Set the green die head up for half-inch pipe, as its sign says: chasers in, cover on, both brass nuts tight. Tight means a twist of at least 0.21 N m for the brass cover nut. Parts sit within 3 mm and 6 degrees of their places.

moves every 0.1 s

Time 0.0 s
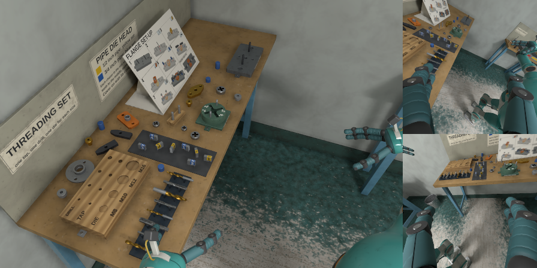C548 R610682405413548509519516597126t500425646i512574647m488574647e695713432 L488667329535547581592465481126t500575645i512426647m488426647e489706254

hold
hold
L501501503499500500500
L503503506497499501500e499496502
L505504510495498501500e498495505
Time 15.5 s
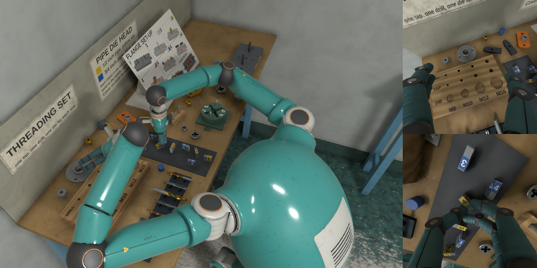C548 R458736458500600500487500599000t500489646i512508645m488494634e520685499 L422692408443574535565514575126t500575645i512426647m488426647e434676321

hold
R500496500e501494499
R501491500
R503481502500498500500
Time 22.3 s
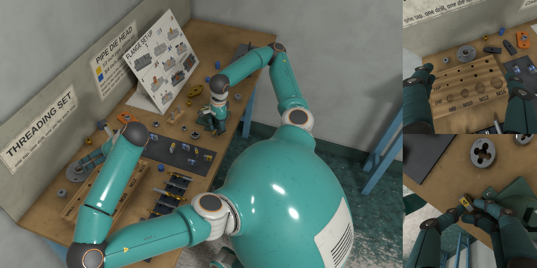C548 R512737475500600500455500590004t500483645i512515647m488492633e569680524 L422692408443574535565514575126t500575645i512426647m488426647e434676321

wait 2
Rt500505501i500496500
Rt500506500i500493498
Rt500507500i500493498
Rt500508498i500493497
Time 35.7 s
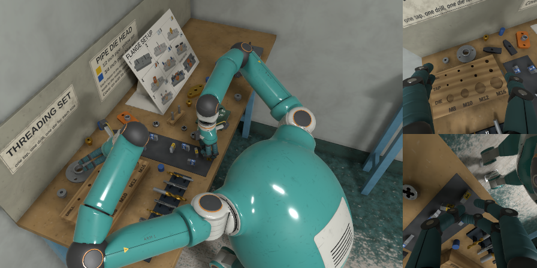C548 R501728437500600500555500416004t500483646i512515646m488492633e533667504 L422692408443574535565514575126t500575645i512426647m488426647e434676321

R504500502500455501500e498512504
R504500502500455501500e498512504
R504501501500455500500e497512503
R504500501500454500500e497513503
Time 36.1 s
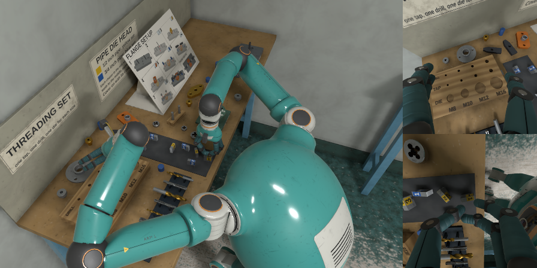C548 R503728437500600500595500469004t500483646i512515646m488492633e533672506 L422692408443574535565514575126t500575645i512426647m488426647e434676321

R504500502500454500500e498512503
R504500503501455500500
R504500502501455501500
R504500501500457500500
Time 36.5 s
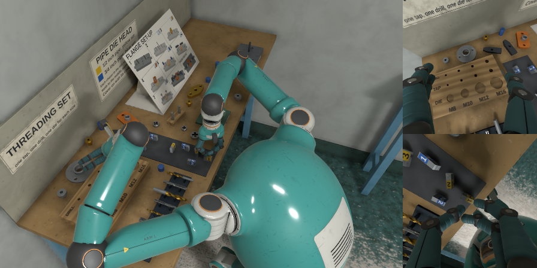C548 R505728438500600500593500536004t500483646i512515646m488492633e531678507 L422692408443574535565514575126t500575645i512426647m488426647e434676321

R504500501500461500500e498511502
R503500501500472500500e500507503
R502500501500483500500
R501500500500492500500
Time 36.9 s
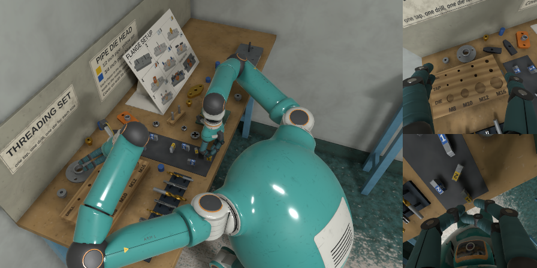C548 R506728438500600500574500567004t500483646i512515646m488492633e531682508 L422692408443574535565514575126t500575645i512426647m488426647e434676321

R500500500
hold
R500500500500500500500
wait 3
R499500500500507500500
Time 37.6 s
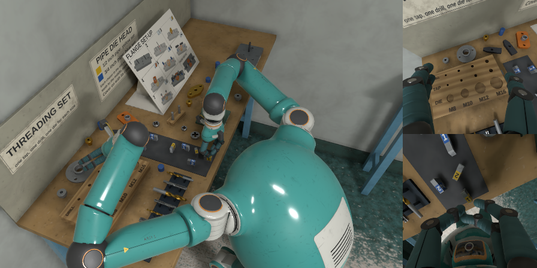C548 R506728438500600500573500568004t500483646i512515646m488492633e531682508 L422692408443574535565514575126t500575645i512426647m488426647e434676321

R498500500500515500500
R497500499500526500500
R497500498500536500500e503486498
R496500498500542500500
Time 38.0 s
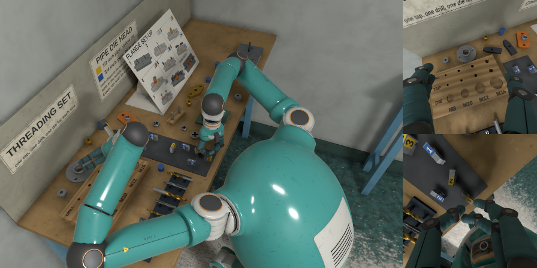C548 R505728438500600500593500537004t500483646i512515646m488492633e531679507 L422692408443574535565514575126t500575645i512426647m488426647e434676321

R496500498500545500500
R496500498499546499500
R496500498499545500500e503486496
R496500498500545500500
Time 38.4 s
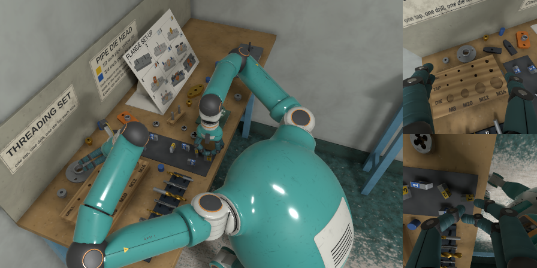C548 R503728437500600500595500470004t500483646i512515646m488492633e532673506 L422692408443574535565514575126t500575645i512426647m488426647e434676321

R496500498500545500500
R496500498500546500500
R496500499500546499500e503486495
R496500498499545500500e503486494
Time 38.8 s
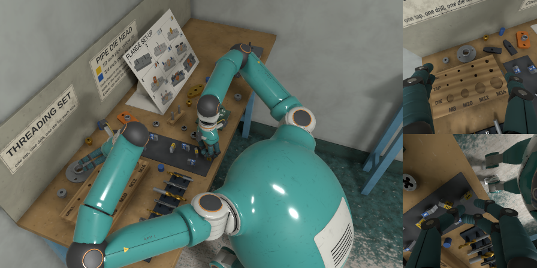C548 R501728436500600500555500416004t500483646i512515646m488492633e533668504 L422692408443574535565514575126t500575645i512426647m488426647e434676321

R496499498500545500500e502488495
R496499498500543500500e502487494
R496500498500539500500e502488495
R497500499500529500500e502491496
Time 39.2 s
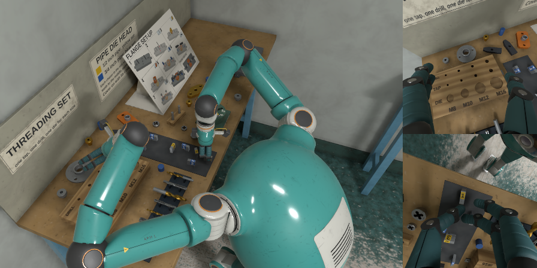C548 R500728436500600500494500400004t500483646i512515646m488492633e534662502 L422692408443574535565514575126t500575645i512426647m488426647e434676321

R499501499500517500500
R500500500500508500500
R500500500
hold
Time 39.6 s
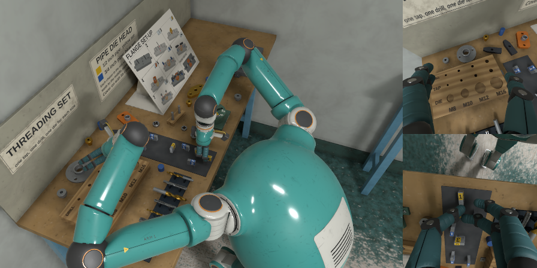C548 R499728436500600500478500403004t500483646i512515646m488492633e534661501 L422692408443574535565514575126t500575645i512426647m488426647e434676321

hold
hold
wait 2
R500500500500493500500
R501500501500485500500
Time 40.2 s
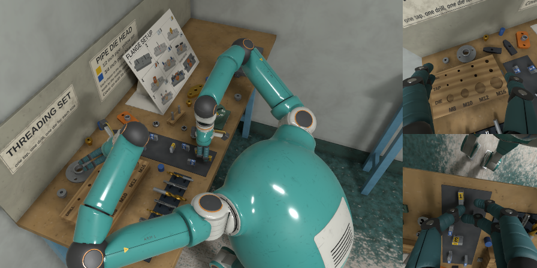C548 R499728436500600500485500401004t500483646i512515646m488492633e534662501 L422692408443574535565514575126t500575645i512426647m488426647e434676321

R502500501500474500500
R504500502500464500500e499509505
R504500502500458500500e499510505
R504499502500456500500e498512505
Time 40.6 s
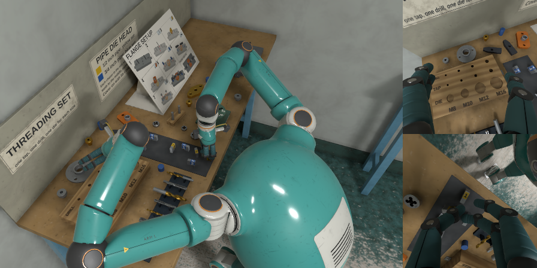C548 R501728436500600500539500408004t500483646i512515646m488492633e534665503 L422692408443574535565514575126t500575645i512426647m488426647e434676321

R504500502500455500500e498513505
R504500502500454501500e498512504
R504500502500454500500e498513505
R504500502500455500500e498512504
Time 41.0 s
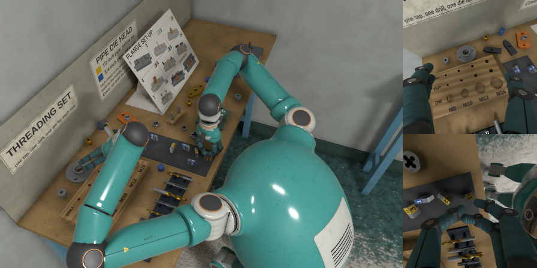C548 R503728437500600500588500453004t500483646i512515646m488492633e533671506 L422692408443574535565514575126t500575645i512426647m488426647e434676321

R504501502500455500500e497512502
R504500502500455501500
R505500502500455501500
R505500502501455500500
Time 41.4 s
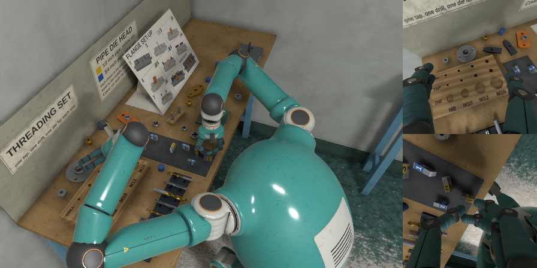C548 R505728438500600500598500519004t500483646i512515646m488492633e532677507 L422692408443574535565514575126t500575645i512426647m488426647e434676321

R504500502501457500500e497511501
R503500501500461500500e499507501
R502500501500471500500
R502500501500482500500
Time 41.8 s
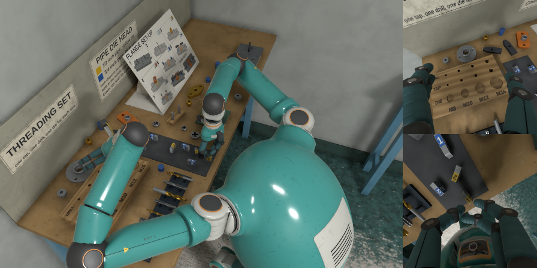C548 R506728438500600500577500564004t500483646i512515646m488492633e531681508 L422692408443574535565514575126t500575645i512426647m488426647e434676321

R501501500500492500500
R500500500
hold
hold
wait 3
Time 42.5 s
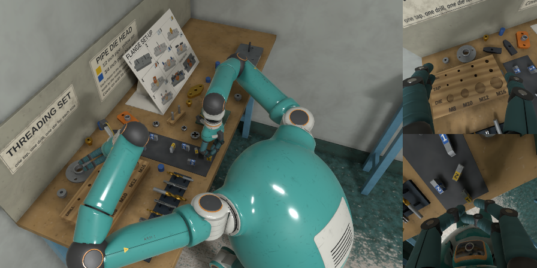C548 R506728438500600500574500567004t500483646i512515646m488492633e531682508 L422692408443574535565514575126t500575645i512426647m488426647e434676321

R500503499
R501506499
R501510499
R500513499
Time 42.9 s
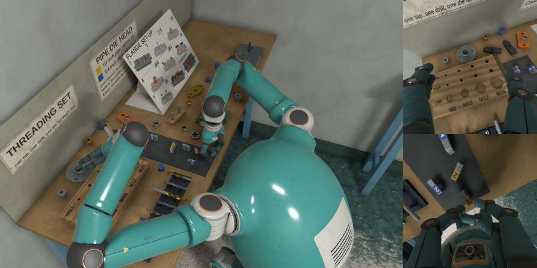C548 R506731438500600500574500567004t500483646i512515646m488492633e531683508 L422692408443574535565514575126t500575645i512426647m488426647e434676321

R500514499
R500512500
R500508500
R500506500
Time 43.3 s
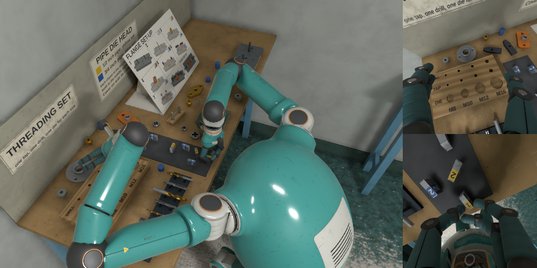C548 R506736438500600500574500567004t500483646i512515646m488492633e530686508 L422692408443574535565514575126t500575645i512426647m488426647e434676321

hold
hold
hold
Rt500507499i500494499
hold
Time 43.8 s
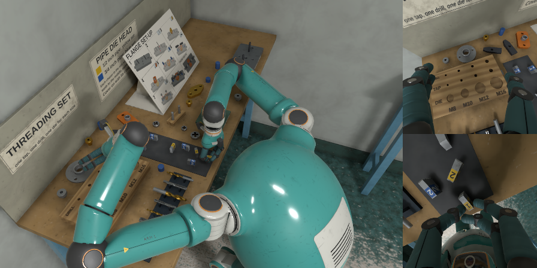C548 R506736438500600500574500567000t500485646i512513646m488492633e530687508 L422692408443574535565514575126t500575645i512426647m488426647e434676321

Rt500507499i500494499
Rt500508498i500494498
Rt500508498i500493497
Ri500492497
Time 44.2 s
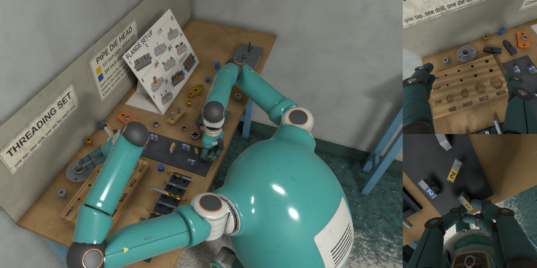C548 R506736438500600500574500567000t500488646i512509645m488494634e530687508 L422692408443574535565514575126t500575645i512426647m488426647e434676321

Rt500510496i500493497
Rt500512495
Rt500512494
Rt500512494
